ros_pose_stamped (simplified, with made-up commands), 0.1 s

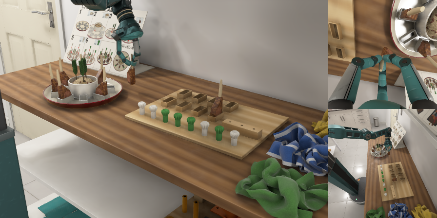R 570 194 993, 6 -1 -100, 25 97 0, 3, tips 0 -10 151, 9 5 151, -9 5 151. Base. Camera -402 -833 1415, 68 61 -40, 66 -75 -1
pose: {position: {x: 0.5700, y: 0.1938, z: 0.9935}, orientation: {x: 0.128, y: 0.991, z: -0.002, w: 0.031}}
gripper: {position: 0.0035}
thumb: {thumb_x: 0.0000, thumb_y: -0.0099, thumb_z: 0.1510}
index: {index_x: 0.0087, index_y: 0.0050, index_z: 0.1514}
middle: {middle_x: -0.0087, middle_y: 0.0051, middle_z: 0.1514}
base: {forward: 0.0000, left: 0.0000, turn_left: 0.000}

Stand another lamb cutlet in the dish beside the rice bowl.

pose: {position: {x: 0.5601, y: 0.2100, z: 1.0064}, orientation: {x: -0.052, y: 0.998, z: -0.030, w: 0.014}}
gripper: {position: 0.0116}
thumb: {thumb_x: 0.0000, thumb_y: 0.0072, thumb_z: 0.1408}
index: {index_x: -0.0153, index_y: -0.0089, index_z: 0.1335}
middle: {middle_x: 0.0150, middle_y: -0.0088, middle_z: 0.1335}
base: {forward: 0.0001, left: 0.0000, turn_left: 0.000}
